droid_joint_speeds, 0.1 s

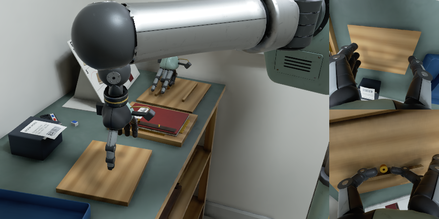R joints 76 33 -102 49 -67 10 13, 628 -328 16, -2 12 -99, -9 99 12, 27, tips 0 -23 129, 23 102 129, 0 21 131, -23 102 129. L joints 92 64 -110 120 -66 -6 72, 428 279 111, 4 -13 -99, -31 94 -13, 118, tips 0 69 145, 23 -67 147, 0 -67 147, -23 -67 147. Torso joints 814. Base. Camera -74 935 654, 44 -77 -46, -86 -51 5

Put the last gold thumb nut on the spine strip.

[-0.03, -0.05, -0.02, -0.11, 0.03, 0.04, -0.04, 0.79, 0.000, 0.000, 0.000, 0.000, 0.000, 0.000, 0.000, 0.000, 0.000, 0.000, 0.000, 0.000, 0.00, -0.01, 0.00, 0.00, 0.00, 0.00, 0.00, 0.06, 0.000, 0.000, 0.000, 0.000, 0.000, 0.000, 0.000, 0.000, 0.000, 0.000, 0.000, 0.000, 0.000, 0.000, 0.000, 0.00]
